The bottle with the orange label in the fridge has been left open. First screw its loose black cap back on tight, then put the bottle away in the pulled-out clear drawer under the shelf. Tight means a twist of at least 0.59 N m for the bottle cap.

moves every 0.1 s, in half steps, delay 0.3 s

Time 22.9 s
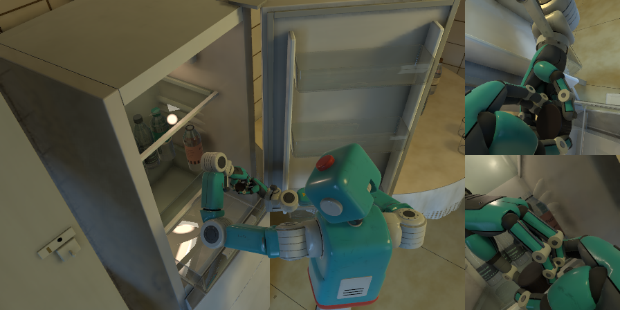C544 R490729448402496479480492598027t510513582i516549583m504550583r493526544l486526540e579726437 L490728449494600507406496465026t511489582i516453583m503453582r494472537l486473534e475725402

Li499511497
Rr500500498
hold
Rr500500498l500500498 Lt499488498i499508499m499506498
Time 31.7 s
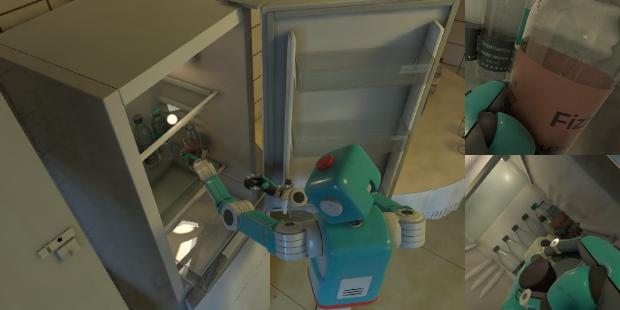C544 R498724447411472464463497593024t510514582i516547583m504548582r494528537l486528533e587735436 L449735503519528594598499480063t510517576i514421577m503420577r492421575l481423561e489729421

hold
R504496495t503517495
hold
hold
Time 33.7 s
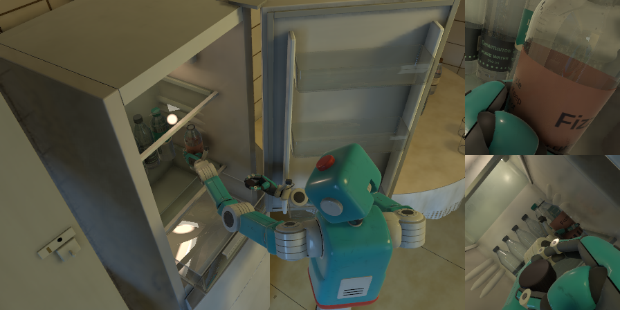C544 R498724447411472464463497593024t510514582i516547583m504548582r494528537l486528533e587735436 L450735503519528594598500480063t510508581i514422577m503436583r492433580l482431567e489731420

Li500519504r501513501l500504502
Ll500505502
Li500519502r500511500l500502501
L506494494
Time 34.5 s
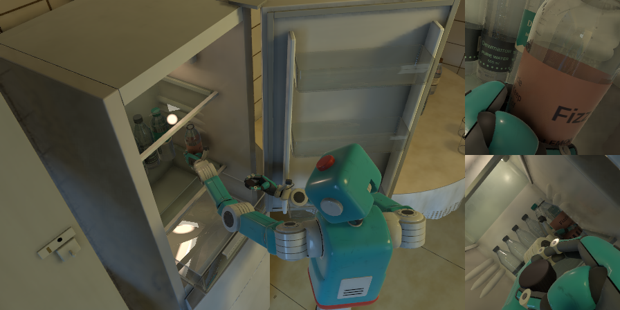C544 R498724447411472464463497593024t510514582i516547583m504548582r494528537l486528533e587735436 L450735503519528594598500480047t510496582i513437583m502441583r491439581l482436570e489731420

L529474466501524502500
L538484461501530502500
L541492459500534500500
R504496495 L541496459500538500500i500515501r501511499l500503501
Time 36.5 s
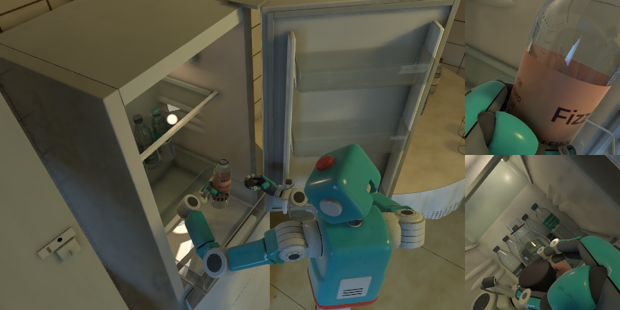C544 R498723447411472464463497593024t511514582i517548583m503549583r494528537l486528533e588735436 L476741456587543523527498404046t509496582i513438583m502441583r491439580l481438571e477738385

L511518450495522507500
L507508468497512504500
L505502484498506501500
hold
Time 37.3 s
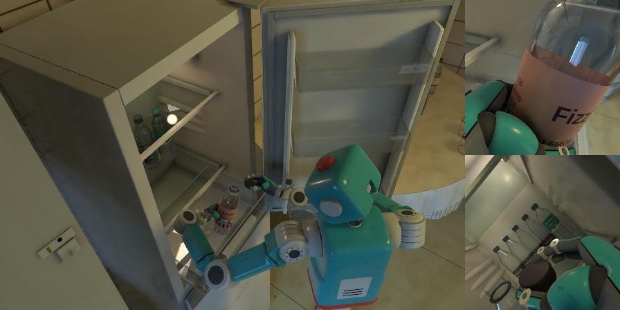C544 R498723447411472464463497593024t511514582i517548583m503549583r494528537l486528533e588735436 L479749437585552494498492400046t509496582i513438583m502442583r491439581l481439571e478739378

L502498499
L500498500501500502500
Ri498489497m500492497
hold
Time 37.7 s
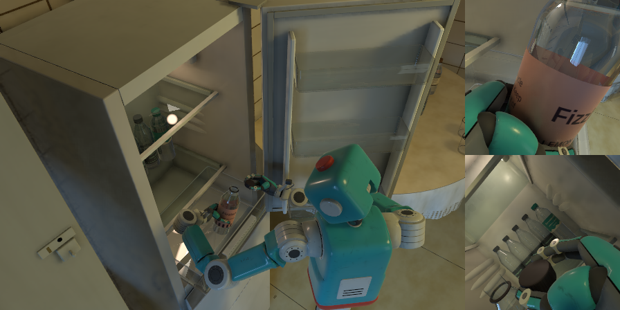C544 R498723447411472464463497593024t511514582i517548583m503549583r494528537l486528533e588735436 L479749437585552494498492400046t509496582i513438583m502442583r491439581l480439571e478739378

hold
R501490497503500496500
R496480500502500492500
R489470501504500486500
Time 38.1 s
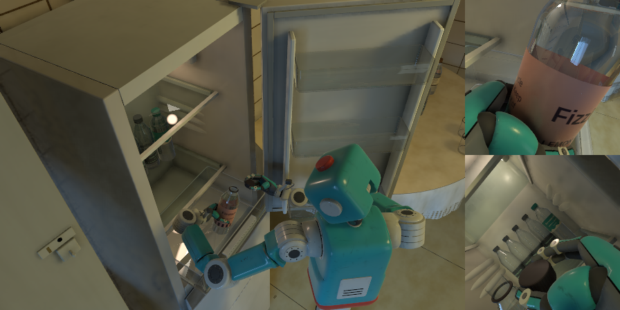C544 R498723447411472464463497593024t511514582i516547583m503548583r494528537l486528533e588735436 L479750438585553494498492400046t509496582i513438583m502442583r491439581l480439571e478739378

R485466502505500481500 L503498498
R480470497503500485500 L506500503
R478478494502500492500 L512502509501500497500
R481486490 L517504518502500495500
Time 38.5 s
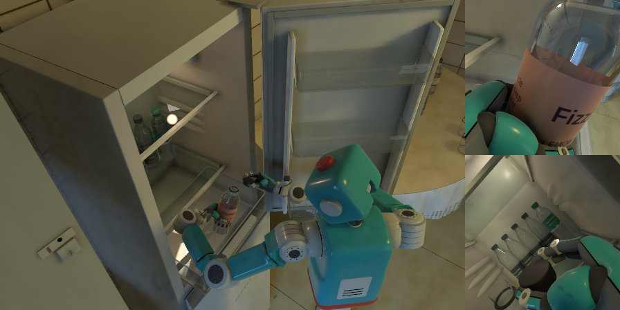C544 R496720448410478463463497593024t511514582i516547583m503548583r494528537l486528533e587728439 L479750437585553494498492400046t509496582i513438583m502442583r491439581l480439571e478739378

R488490491 L521508525503500494500
R496494493 L519506521502500495500
R503498496 L515504515503498496500
R503504496
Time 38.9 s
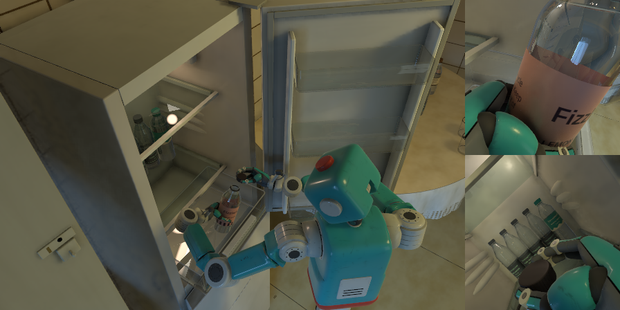C544 R491716447408486463463498593024t511514582i516547583m503548583r494528537l486528533e582719440 L481751440586551494497492400046t509496582i513438583m502442583r491439581l480439571e478739380

R502506495t500517495m501493498 L504496500500500500500t503456484m501518496r501511500l501503501
R502504495
L503496496
Lr501510500l500505502
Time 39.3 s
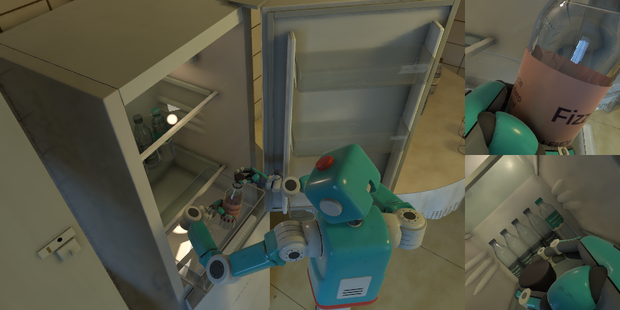C544 R490716447408486463463498593024t511514582i516547583m503548583r494528537l486528533e581719440 L483753444588548495498494400046t509496582i513438583m502442583r491439581l480439571e479741382

hold
hold
R503502496
R502506495
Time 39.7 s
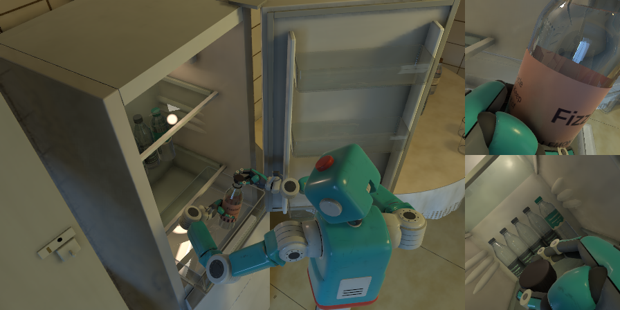C544 R490717447408486463463498593024t510514582i516547583m505549583r494528537l486528533e581720440 L483753444588548495498494400046t508496582i513438583m502442583r491439581l481438571e479741383

R502508495
R502508495
R502506495t503517495i498490498
R503506496
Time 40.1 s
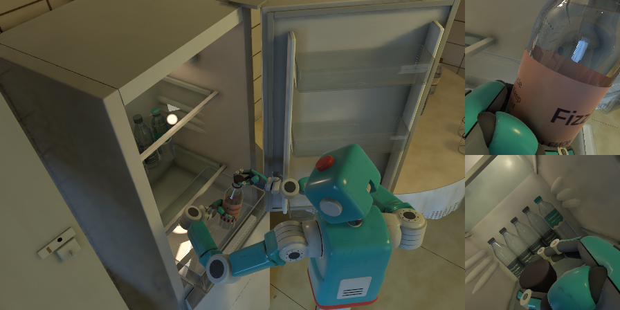C544 R489718447408486463463498593024t509515582i516547583m505549583r494528537l486528533e581721439 L483753444588548495498494400046t508496582i513438583m502442583r491439581l481438571e479741383

R503504496
R503504496
hold
Rt498516495m499492497
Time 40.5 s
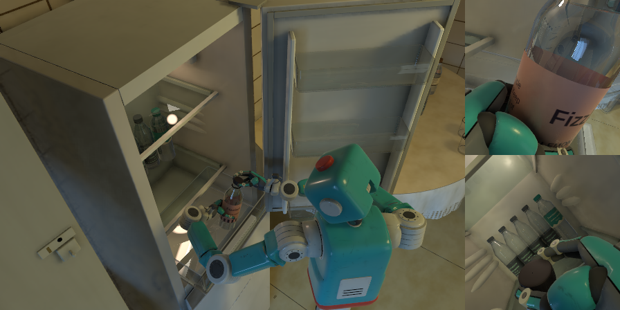C544 R489719447408485463463498593024t512515582i516547583m505549583r494528537l486528533e580722439 L483753444588548495498493400046t508496582i512438583m502442584r491439581l480438571e479741383

hold
hold
R504498495501500497500t496516495i499490497 L502494495499500503500t506456484m502518496r501510500l501506502
R504498495502502495500 L499494494498500505500
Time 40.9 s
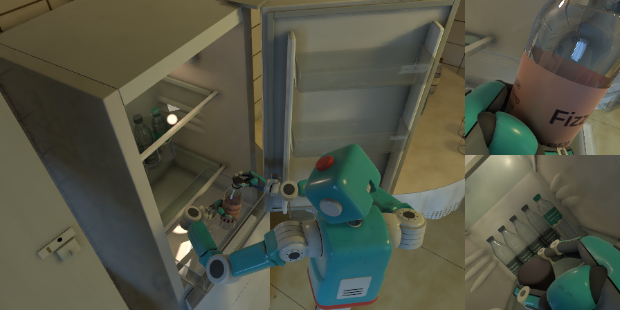C544 R489720447408485463463498593023t514515582i515547583m505549583r494528537l486528533e580723439 L483753444588548495498493400046t507496582i512438583m501442584r491439581l480438571e479741383

R504496495503502494500 L496492493497500506500
R504496495505500493500i500492498 L495492491497498506500
R504496495505500493500 L495492491497498506500
R504496495506500494500 L498492492497500506500
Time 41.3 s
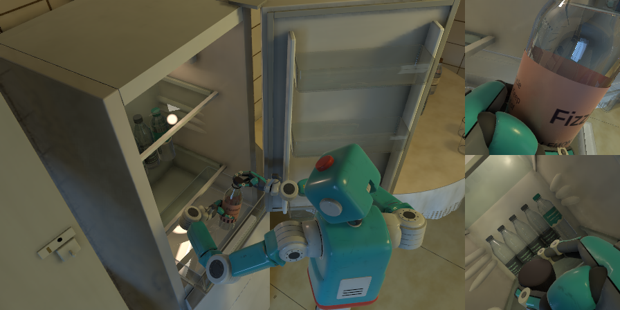C544 R489720447408487463463498593023t511515582i515547583m505549583r494528537l486528533e580721439 L483753444587549494498492400046t508496582i512438583m502442584r491439581l480439571e479740382

R504498495504500495500 L499494494497500506500
R504498495503500496500 L501494493
Rt500516495m498490497 L502494495499500503500
hold
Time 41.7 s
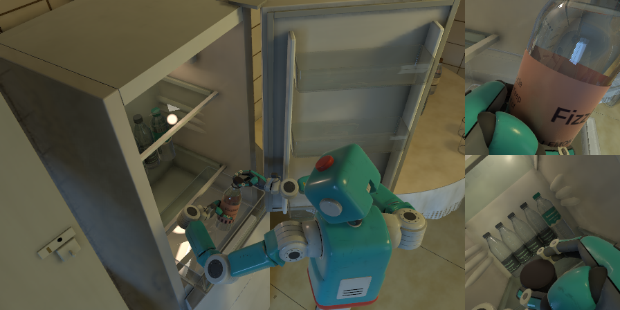C544 R489719447407493463463496593023t510515581i517546583m505549583r494528537l486528533e580717440 L481752443585552494499490401046t509496582i512438583m502442584r491439581l480439571e478739382

hold
R503498496
R501496497
hold
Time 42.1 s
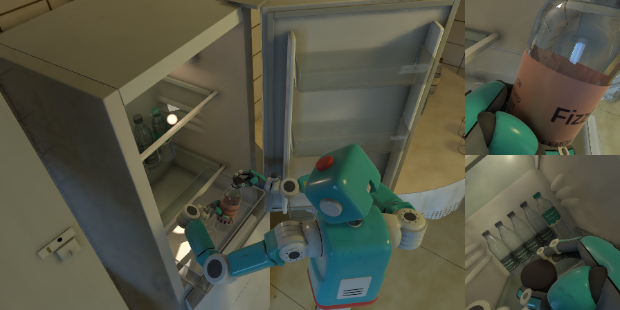C544 R489719447407495463463496593023t510515581i517546583m504549583r494528537l486528533e580716440 L480752443584554493499489401046t509496582i512438583m502442584r491440581l480439571e477738381

R502496495
Lt503456484l502505501
R503498496t501512497i499494499m501491497
Rt500509498i499496499m501493498
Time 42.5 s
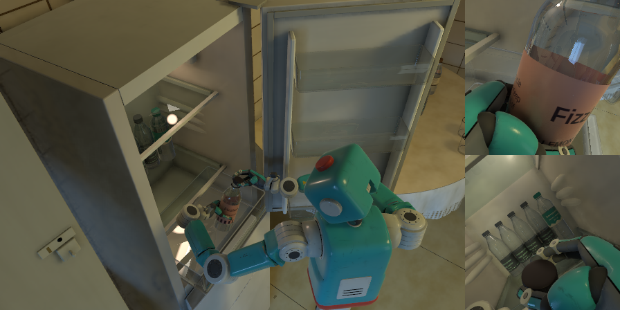C544 R488719447407495463463496593022t510516581i517546583m503549583r494528537l486528533e580716440 L480752443584554493499489401046t509496582i512438583m502442584r491440581l480439572e477738381

Li501515501l500502501
Rt500510498
hold
Ll501505502
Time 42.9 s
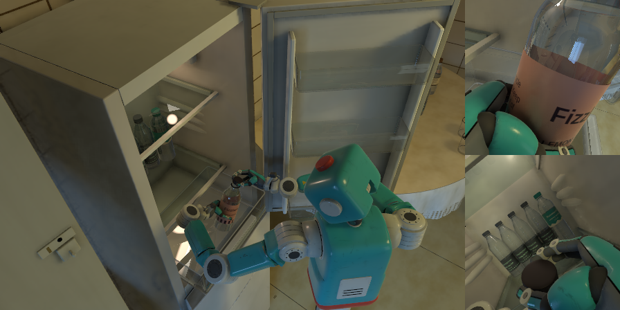C544 R488719447407495463463496593022t510515581i516546583m504549582r494528537l486528533e580716440 L480752443584554493499489401046t509496582i512438583m502442584r491440581l481440571e477738381

L500494496500500504500
L494494497500502509500
L491492496501502513500
L489490497499502514500
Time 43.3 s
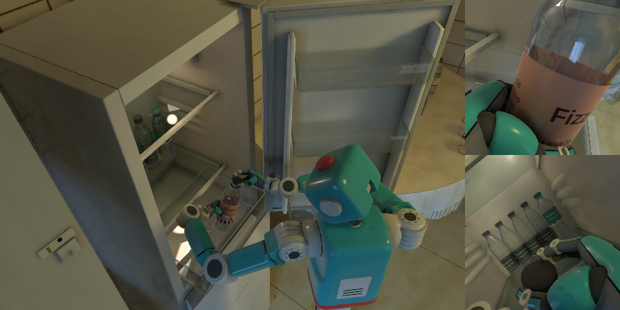C544 R488719447407495463463496593023t510515582i516546582m505549582r494528537l486528533e580716440 L480752443584554493499489401046t509496582i513438583m502442584r491439581l481439571e477738381

L491490496500502512500
L494492497501500511500
Rt501513497i499495499m499492498 L498494497
Rt501511497i499496499m499493498 L503494496499500503500
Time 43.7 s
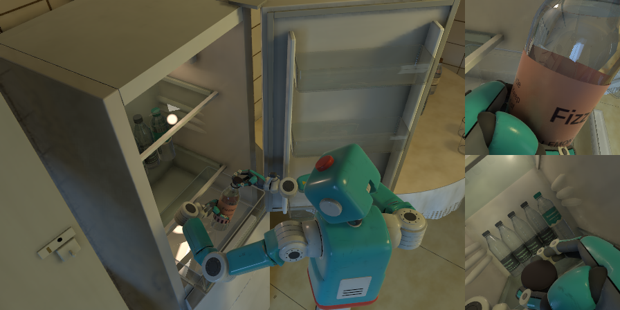C544 R488719447407495463463496593023t510515582i516546582m505549582r494528537l486528533e580716440 L478752443579560492499488401046t509496582i513438583m503442584r491439581l481439571e476736382

hold
Rt500511497i499495499
Rt500514496i499494499m500491497
Rt500515496i499493499 L504496495504496503500
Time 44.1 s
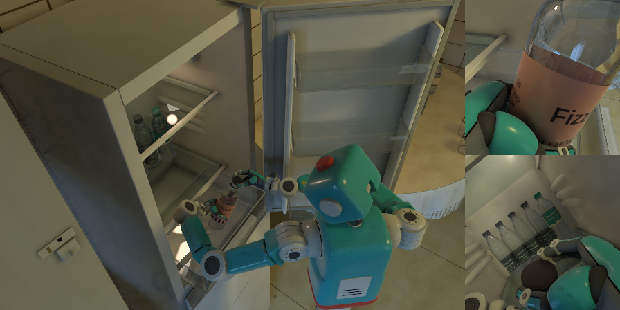C544 R488719447407495463463496593022t511515582i516546582m504549582r494528537l486528533e580716440 L476751443576564492499488401046t509496582i513439583m503442584r491439581l481439571e475735382

L504496495505490502500e501500490
R502500495 L504496495505488502500
Rt499511497i500495499m499492498 L503496496506488503500
R503500496t499512497 L503496496506488503500
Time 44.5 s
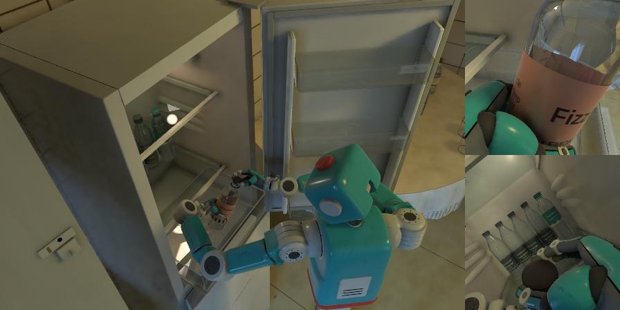C544 R488719447407495463463496593022t511515581i516545583m504549582r494528537l486528533e580716440 L476751443576564493500489401046t509496582i513438583m503442584r491439581l481439571e476736382

R503500498t499511497 L503496496506488503500
R505502497t499506499i499497499m500495499 L504494495507488501500
Rt499508498i499497499 L504494495507490501500
Rt499509498i499496499
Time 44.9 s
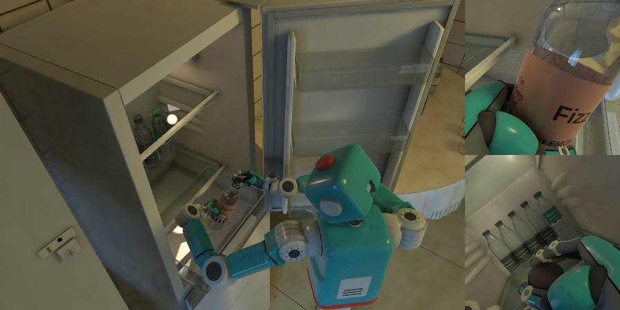C544 R488719446407495463463496593016t511519581i516542582m504546582r494528537l486528533e579716440 L476751443575566503510493401046t509496582i513438583m502442584r491440581l481439571e477737378

Rt501512496m500494498 L503496496503498501500
Rt501514496i499496499m500493498
Rt501514495i499495498m500493497
Rt501516495i499493498m500491497
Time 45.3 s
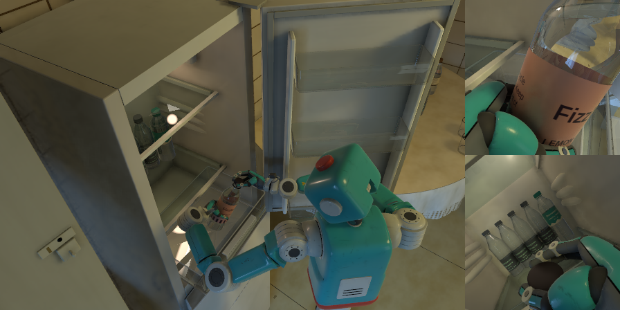C544 R488719447407495463463496593016t510518581i516541582m504546582r494528537l486528533e579716439 L476751443574566510516497401046t509496582i513438583m502442584r491440581l481439571e478739376

hold
Rm499491497 L503494498t502456484r502509500
hold
L503494496
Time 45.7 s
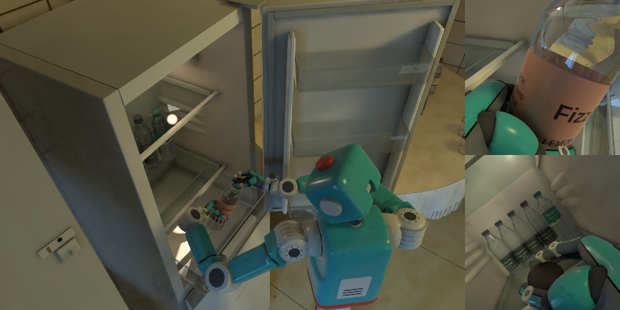C544 R488720447407495463463496593015t510518581i515541582m504545582r494528537l486528533e579716439 L476751443574566511517497401046t509496582i513438583m502442584r491440581l481439571e478739376

hold
hold
L503494498510484501500
Rt502517494 L503494498518468504500
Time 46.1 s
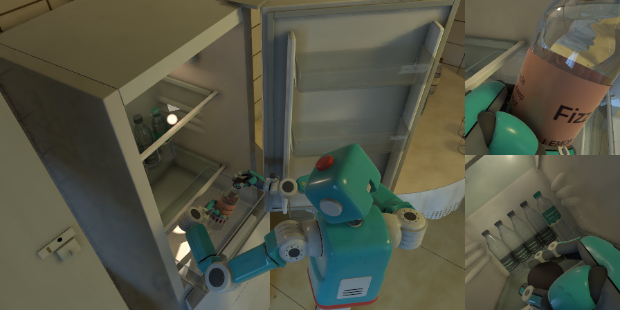C544 R488719447407495463464496593014t510518581i516540582m504545582r494528537l486528533e579716440 L476751443574566511517497401046t509496582i513438583m502442584r491440581l481439571e478739376

L504496495522462506500
L504496495524462505500
R503500496 L503496496524462505500
L503496496524460505500
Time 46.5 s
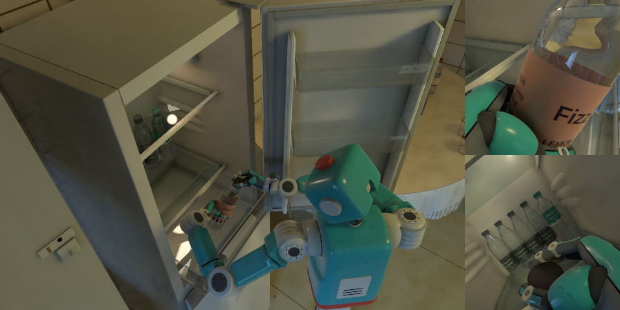C544 R488719447407495463463496593014t510518581i516540582m504545582r494528537l486528533e579716440 L476751444571566523528503404046t509496582i513439583m502442584r491440581l481439571e481742372

L503496496524460505500
L503494498522462506500
L505494497523462508500
L505496497525462507500
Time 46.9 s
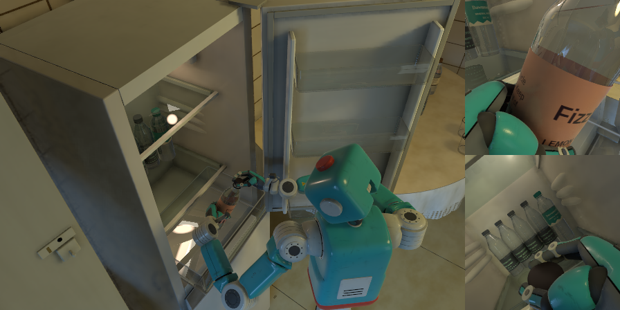C544 R488720447407495463463496593014t510518581i516540582m504545582r494528537l486528533e579717439 L476751444558563553554520418046t509496582i513439583m502442584r491440581l481439571e490749366

L505496497524462505500
L503496498522462506500e564530517
L503496498522462506500
L504498500522466506500
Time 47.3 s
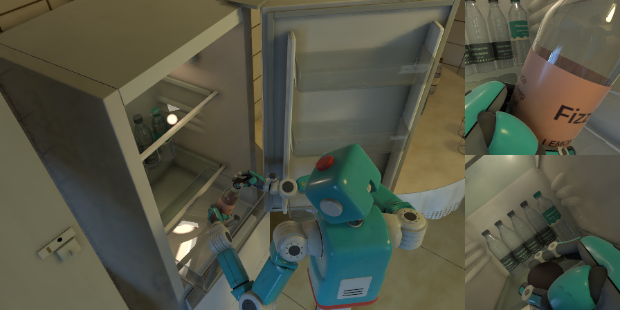C544 R488720447407495463463496593014t510518581i516540582m504545582r494528537l486528533e579716439 L475751445536554576573534441046t509496582i513439583m502442584r491440581l481439571e502756364

L506498499514478504500
L506498499505492502500
hold
L503496496
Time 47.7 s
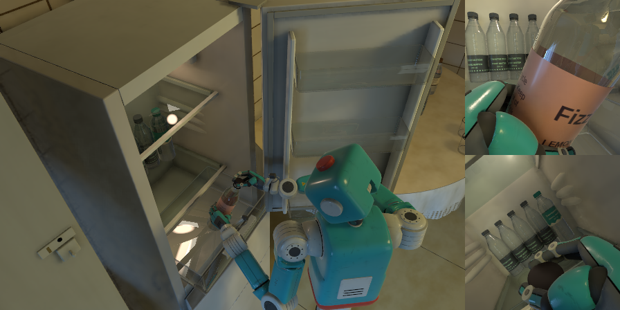C544 R488720447407495463463496593014t510518581i516540582m504545582r494528537l486528533e579717439 L475750445510542590584545469046t508496582i513439584m502442584r491440581l481438571e518762368

Rt501513496i499496499m500494498 L503496496
R503498496t500504499i500499499m500498499
Rt500499500i500501500m500501500
Rt500497500i500503500m500503500
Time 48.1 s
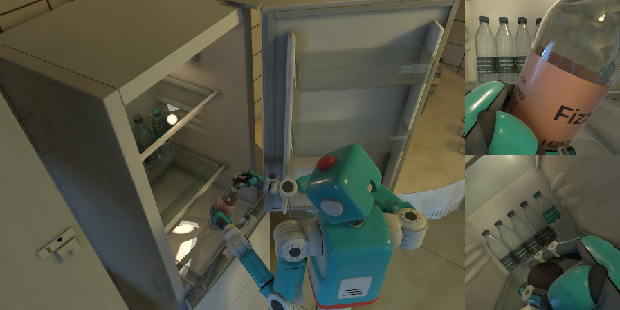C544 R488720447407495463464496593014t510518581i516540582m504545582r494528537l486528533e579716439 L475750445507540591585545474046t508496582i513439583m502442584r491440581l481439571e521763370

Rt500496500i500505500m500505500
Rt500486500i500517501m500514500r500500501l500499502
Rt500485500i500516501m500512500r500499504
Rt500488500r500499503l500499504
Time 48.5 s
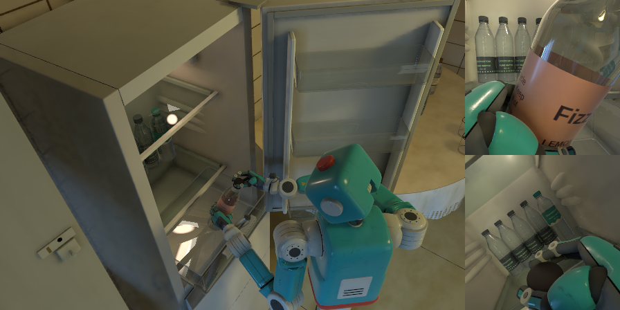C544 R488720447407495463463496593019t510515582i516541582m504546582r494528537l486528533e579717439 L475750445507540591585545474046t509496582i513439584m502442584r491440581l481439571e521763370

Rt500497500r500498503l500499502
Rt500502500r500499504l500499503
L503496498500504500500t504455484r500508500l500505502e480496493
R504498495497500504500 L504498500493524495500e432482469
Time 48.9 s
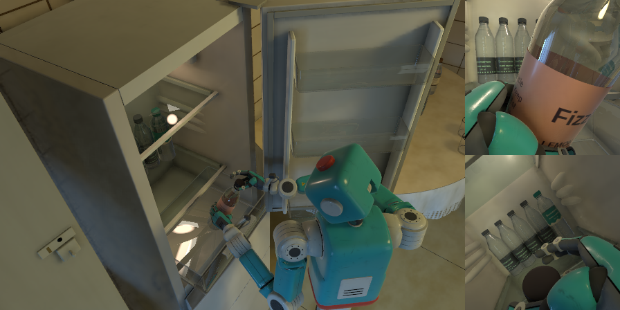C544 R488720447407495463463496593049t510500582i516558583m504559582r494527540l486527536e579717439 L475750445507540591585546474046t508496582i513439584m502442584r492440581l481438571e520763369

R502498495498500508500 L504500503482544489500
R500498496496500509500 L506500503479554487500
R503498496496500509500 L509500504480556484500
R505498497497500511500 L511500503480556484500
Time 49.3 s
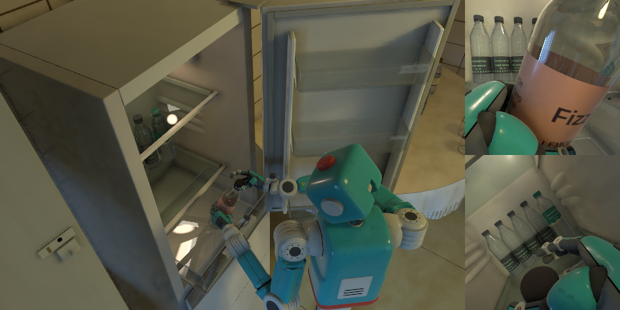C544 R488720447407494463463497593048t510502582i516559583m504560582r494526543l486526539e579717439 L476750446514541590583544467046t508496582i513439584m502442584r492440581l481439571e515761366

R506498499497500511500 L513498502478556485500e431454525
R505496497496500509500 L514496501481558486500e451474544
R504496495496500509500 L516496500482558485500
R503498496496500509500 L514498497480558484500
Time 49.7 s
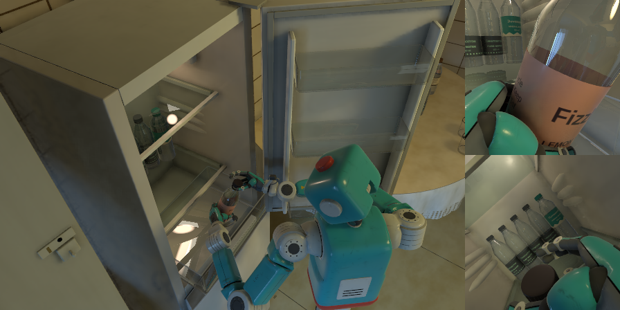C544 R487720446408486464464496593048t510502582i516559583m504560582r494526543l486526539e578722438 L477752446552551568566527430046t509496582i513439584m502442584r492440581l481439571e491747360

R503498496496500509500 L513498495480556484500
R503498494497498511500 L513496495480556484500
R503496494496498509500e490512490 L512496493481552486500
R504496495497500506500 L508496493489534492500t505455484r499508500l501505501
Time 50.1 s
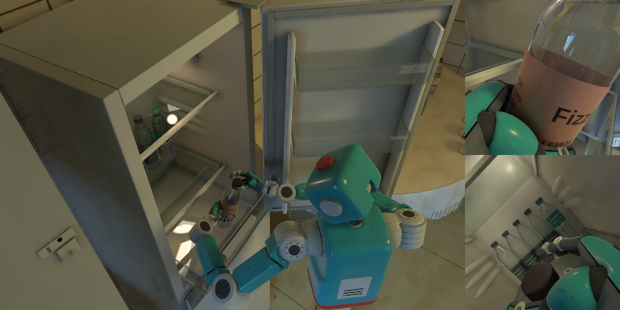C544 R487719447409479464464497593048t510502582i516559583m504560582r494526544l486526539e578727436 L481753446580551532532508406046t509496582i513439584m502442584r492440581l481439571e482742370

hold
hold
hold
hold
